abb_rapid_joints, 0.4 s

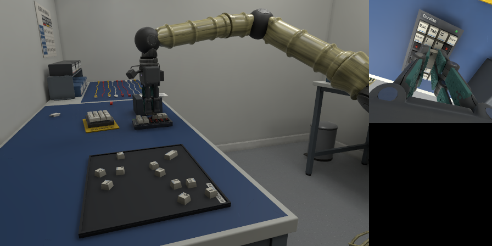R joints 131 46 47 90 -62 -80 6, 798 -364 926, 0 0 -100, 41 -91 0, 15. Torso joints 443. Camera 652 521 1129, 3 -96 -28, -100 -3 -1
MoveAbsJ [131.1,46.2,46.9,89.8,-62.3,-80.5,6.5], vmax, fine, tool0;
g_MoveTo 14.6;
Set_torso [442.9];

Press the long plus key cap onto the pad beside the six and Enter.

MoveAbsJ [131.3,47.1,45.5,88.7,-62.6,-80.1,10.1], vmax, fine, tool0;
g_MoveTo 0.3;
